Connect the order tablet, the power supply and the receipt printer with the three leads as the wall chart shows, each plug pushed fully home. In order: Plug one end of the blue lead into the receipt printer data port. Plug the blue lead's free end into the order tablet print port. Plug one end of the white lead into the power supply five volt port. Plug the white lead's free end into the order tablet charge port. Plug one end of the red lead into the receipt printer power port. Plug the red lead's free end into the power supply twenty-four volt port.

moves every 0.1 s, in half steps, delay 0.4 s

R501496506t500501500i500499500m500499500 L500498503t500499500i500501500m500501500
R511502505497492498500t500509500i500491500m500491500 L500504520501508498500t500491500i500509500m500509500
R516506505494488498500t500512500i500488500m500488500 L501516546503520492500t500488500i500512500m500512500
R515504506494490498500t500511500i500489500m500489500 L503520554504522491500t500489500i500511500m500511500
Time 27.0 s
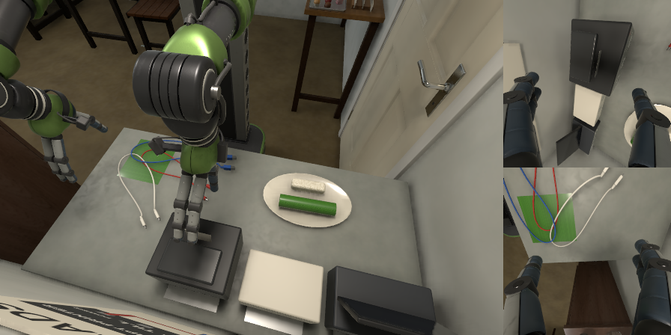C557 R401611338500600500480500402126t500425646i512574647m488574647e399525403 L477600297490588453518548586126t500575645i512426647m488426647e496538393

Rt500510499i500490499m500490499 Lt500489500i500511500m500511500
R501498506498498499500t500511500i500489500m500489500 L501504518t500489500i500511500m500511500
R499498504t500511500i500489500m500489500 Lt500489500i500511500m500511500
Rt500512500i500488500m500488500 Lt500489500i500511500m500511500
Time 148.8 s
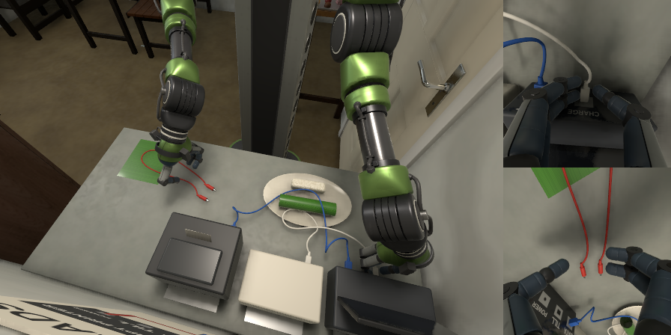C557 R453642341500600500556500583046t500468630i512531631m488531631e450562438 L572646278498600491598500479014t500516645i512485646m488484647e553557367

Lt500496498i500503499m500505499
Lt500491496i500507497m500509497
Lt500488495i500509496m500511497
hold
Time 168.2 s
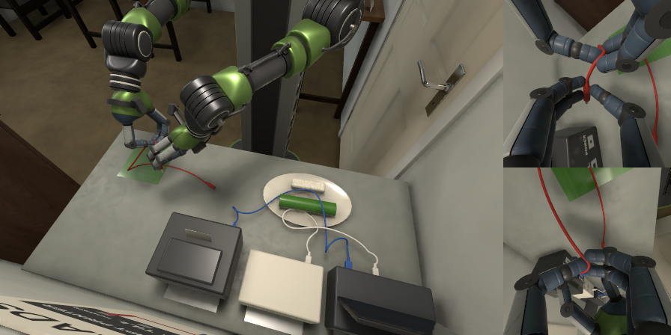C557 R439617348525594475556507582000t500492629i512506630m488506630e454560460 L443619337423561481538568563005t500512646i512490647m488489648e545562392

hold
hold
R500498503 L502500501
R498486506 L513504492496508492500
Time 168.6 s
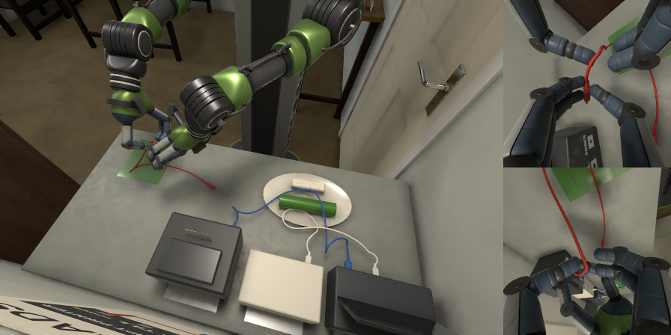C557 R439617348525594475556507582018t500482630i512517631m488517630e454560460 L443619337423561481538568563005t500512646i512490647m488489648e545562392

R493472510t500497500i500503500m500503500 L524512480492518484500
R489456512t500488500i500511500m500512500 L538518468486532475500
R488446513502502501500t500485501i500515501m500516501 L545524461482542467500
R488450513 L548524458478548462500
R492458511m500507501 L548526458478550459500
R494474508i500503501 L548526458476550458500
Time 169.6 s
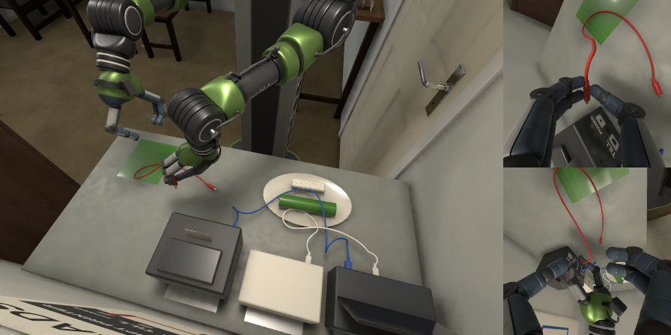C557 R436606350524594475557507582049t500467631i512532632m488533632e456560462 L455626327440580495575559530005t500511646i512490647m488489648e537560383

L528546468476550458500
L516550475478546462500
L506552482481538469500
L499548487485526479500
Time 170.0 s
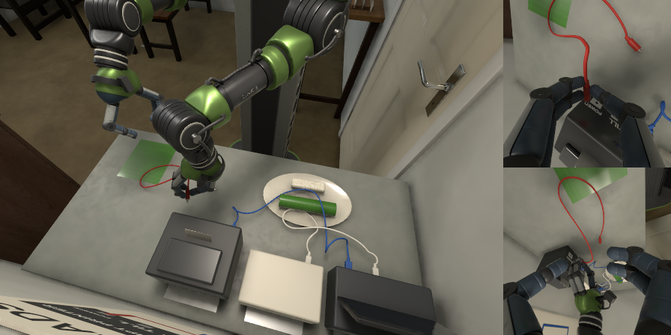C557 R436606351524594476557507582049t500466631i512533632m488533632e456560462 L461631321457590499590543501005t500511646i512490647m488489648e533559380

L499544492491516489500
L499530494
hold
hold
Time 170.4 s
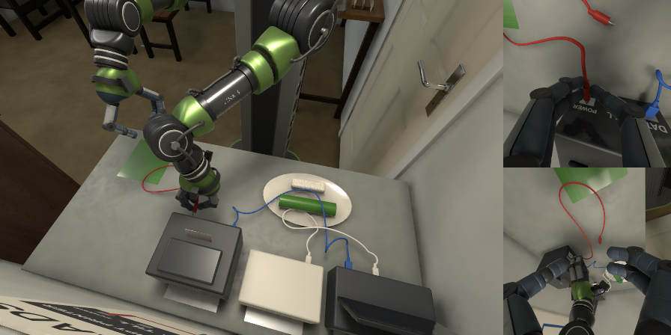C557 R436606351524594476557507582049t500466631i512533632m488533632e456560462 L464640316476597496594522473005t500511646i512490647m488490648e525556376

hold
hold
L500496497t500489495i500507497m500511496
L499492494498502499500t500488494i500508496
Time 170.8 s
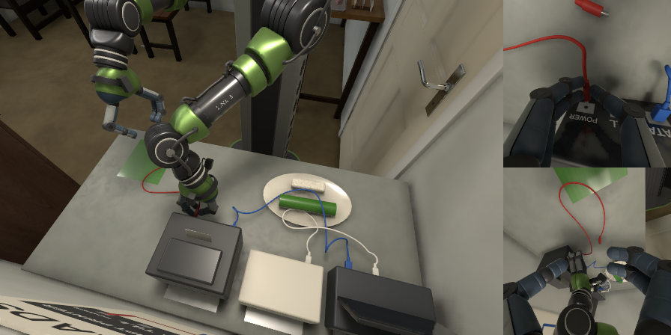C557 R436606351524594476557507582049t500466631i512533632m488533632e456560462 L464645315480598495593518468005t500511646i512490647m488490648e521554373

L499494492497502500500m500511495
L499496492t500488495
L499500492
L498502493
L499504494
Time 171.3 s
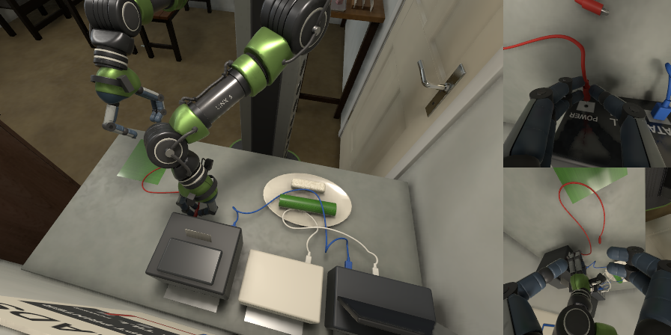C557 R436606351524594476557507582049t500466631i512533632m488533632e456560462 L464645314480598494593517468004t500511645i512489647m488489648e521554373

L499504494
L501504496
L499500494
L499500494
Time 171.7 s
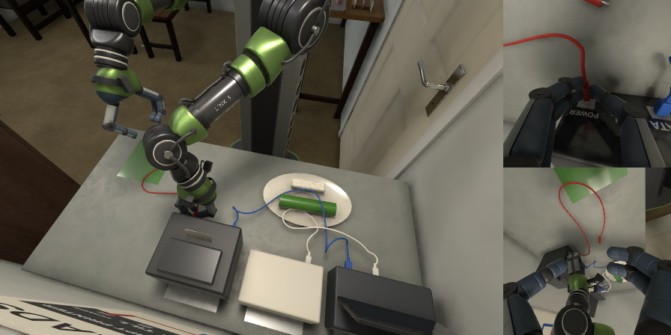C557 R436606351524594476557507582049t500466631i512533632m488533632e456560462 L463645313479598494593518467004t500511645i512489647m488489647e520553372

L499498494
hold
L501498496
hold
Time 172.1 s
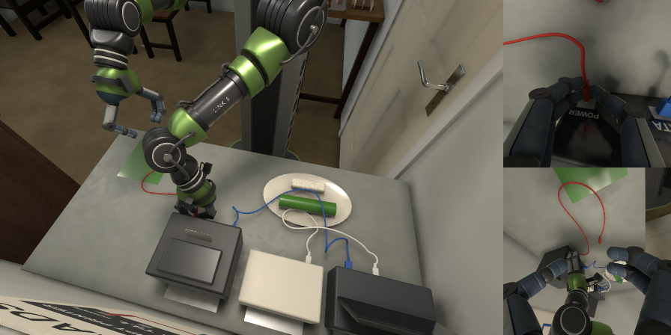C557 R436606351524594476557507582049t500466631i512533632m488533632e456560462 L463646312479598494593518467004t500511645i512489647m488489647e519553371

hold
L499498494500502500500t500485493i500512495m500515494
L499498492500504500500t500484493
L500498490500506500500i500513495m500516494
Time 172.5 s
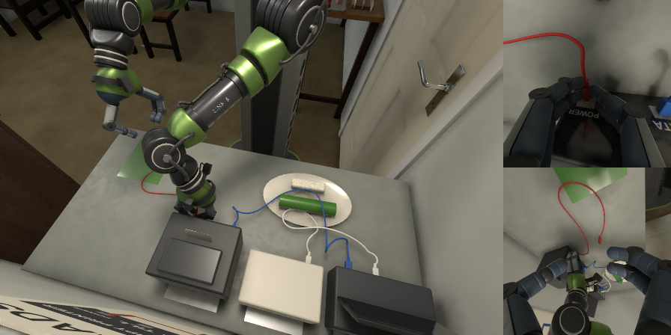C557 R436606351524594476557507582049t500466631i512533632m488533632e456560462 L463646312479598494593518467004t500511645i512489647m488489647e519552371

L498498489500506500500
L498496486500506500500
L496496482500506500500
L495496479500506500500
L494498478
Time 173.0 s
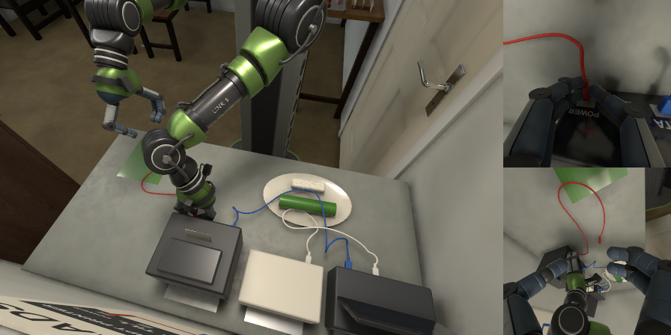C557 R436606351524594476557507582049t500466631i512533632m488533632e456560462 L463646311480598495592517465004t500510645i512489647m488489647e518552370

L496498482499504502500
L496496485
L498496493
L500496500
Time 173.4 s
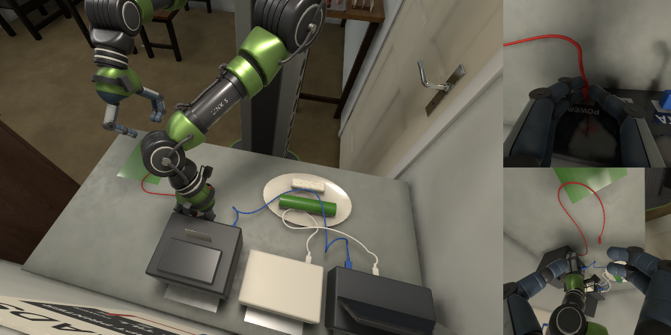C557 R436606351524594475557507582049t500466631i512533632m488533632e456560462 L463646310480598496591517462004t500510645i512489647m488489648e517551369

hold
L500498500
hold
hold
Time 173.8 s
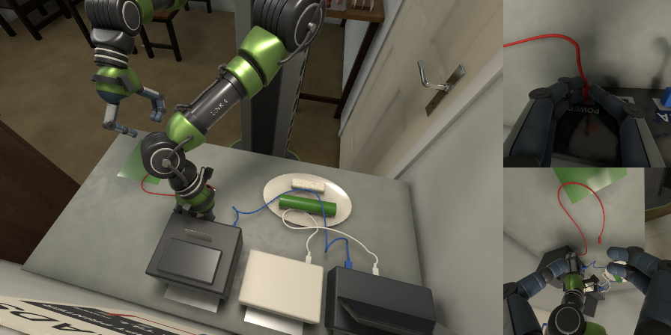C557 R436606351524594475557507582049t500466631i512533632m488533632e456560462 L463646310480598497590518461004t500510645i512488647m488489648e518551369

hold
R514520498505502504500 Li500513494m500515493
R528542496508504506500t500503499i500498499m500498499 Lt500491495i500508496m500509495
R546568494513506512500t500502499 Lt500504499i500498498m500498498
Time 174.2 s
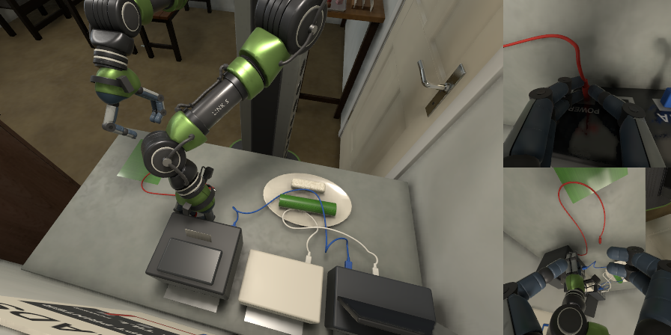C557 R436606350524594476557507582049t500466631i512533632m488533632e456560462 L463646310479598497590518461004t500510645i512488647m488489648e518552369

R559586494518508516500 L501494498502498501500t500512500i500491499m500490499
R570600492522510521500t500504498i500496498m500496499 L508476503506494509500t500513501i500490500m500489500
R573606491523512522500t500500499i500500499m500500499 L515454511510486520500t500507501i500495500m500494500
R571604490523512522500t500499500 L523430516516478532500t500509500i500492500m500491500
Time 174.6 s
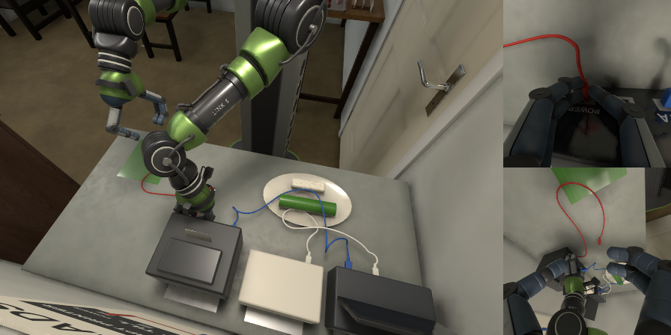C557 R439610350522595478558505581047t500467630i512532632m488532631e454560461 L463646310479598496590518461005t500510645i512488647m488489647e518552369

R568594492520510520500m500502500 L529414518521474540500t500513500i500487500m500487500
R555578493515508516500 L525406516525470548500
R542558496512506511500 L521402513527468552500t500507500
R524536498 L516402509528466553500
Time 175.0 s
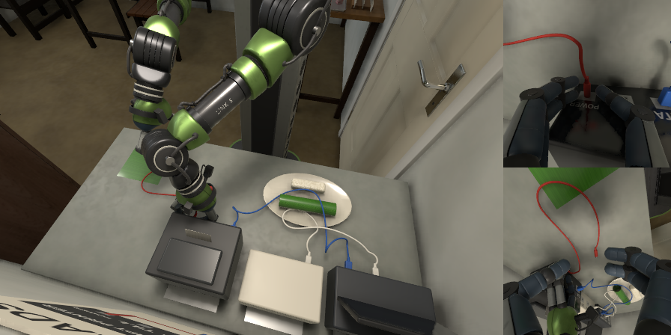C557 R448625349511599488562502579042t500470629i512529630m488529630e449561455 L463642310475597498591523464024t500522645i512480646m488480647e522553371

L514402505528466553500
R503504502 L512404504528466553500
L515406503528466553500
L521418505528466553500
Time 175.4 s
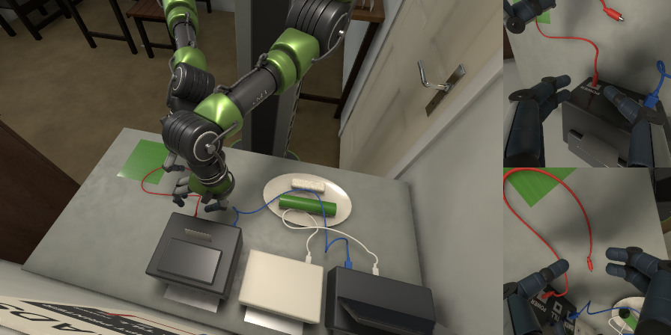C557 R458640348501600498566501576046t500468629i512531630m488531630e449562444 L467627313451587504586549484048t500533645i512468646m488468647e535559378

L528436506527466552500
L527484507525470548500
L522526506519474541500
L514550505516480532500
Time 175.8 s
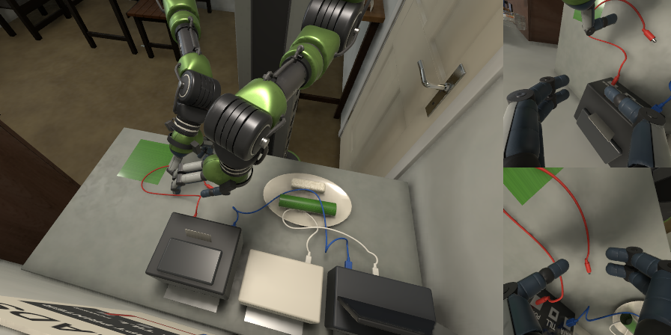C557 R459642348500600500566500575046t500468629i512531630m488531630e450562442 L468611313426568504568573510050t500534645i512467646m488467647e543561383

L509546504512486521500
L506530502506492512500
hold
hold
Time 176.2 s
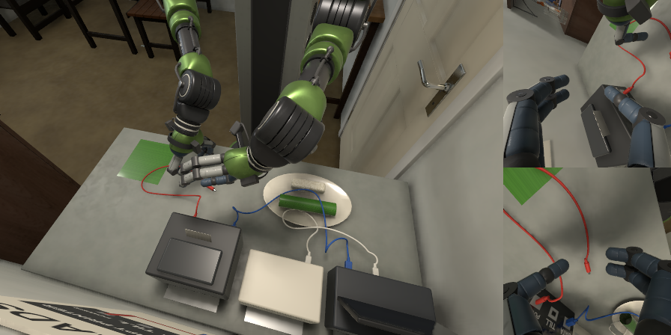C557 R459642348500600500566500575046t500468629i512531630m488531630e450562442 L472606314409542496539586534050t500534645i512467646m488467647e549562391

hold
hold
R500520503t500508500i500492500m500492500
R499542504t500512500i500488500m500488500
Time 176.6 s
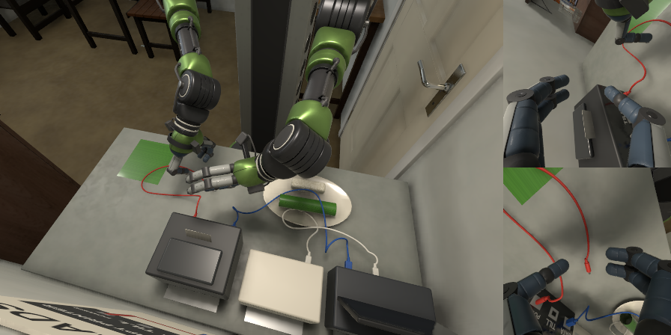C557 R459642348500600500566500575046t500468629i512531630m488531630e450562442 L473611314407536493530587539050t500534645i512467646m488467647e549562391

R498560506t500506500i500495500m500495500
R497566508t500503499i500498500m500498500
R498558506t500503500i500497500m500497500
R499546504t500502500i500498500m500498500
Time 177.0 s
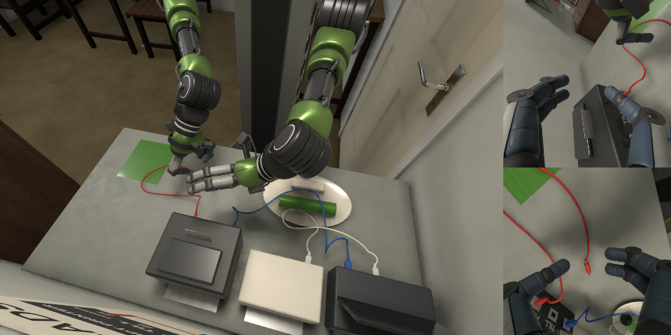C557 R459645348500600500566500575034t500474630i512525630m488526630e450562441 L473611314407536493530587539050t500534645i512467646m488467647e549562391

R499532502t500504498i500497499m500497499
R500524503t500501500i500498500m500498500
Rt500501500i500499500m500499500
Rt500503500i500498500m500498500
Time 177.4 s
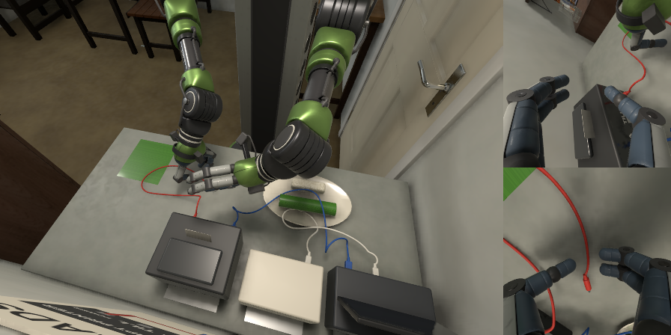C557 R459654349500600500566500575027t500478629i512522630m488522630e451562438 L473611314407536493530587539050t500534645i512467646m488467647e549562391

Rt500500501i500500501m500500501
Rt500502500i500498500m500498500
Rt500498501i500500501m500499500
Rt500498502
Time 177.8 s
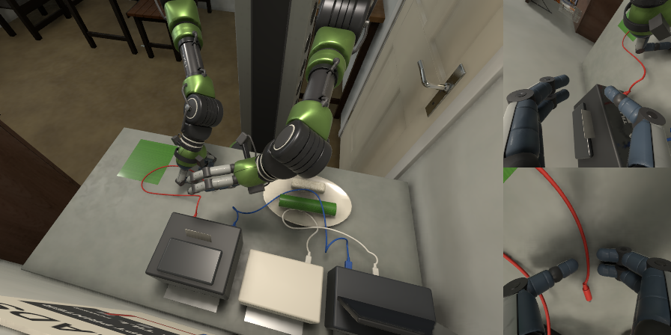C557 R459658349500600500566500575022t500481628i512520630m488520630e451562436 L473611314407536493530587539050t500534645i512467646m488467647e549562391

Rt500503501i500495500m500495500
hold
Rt500504501i500495500
R499500502t500504501i500495500m500495500
Rt500504501i500495500m500495500
R500500503t500504500i500495500m500495500
Rt500505500i500495500m500495500
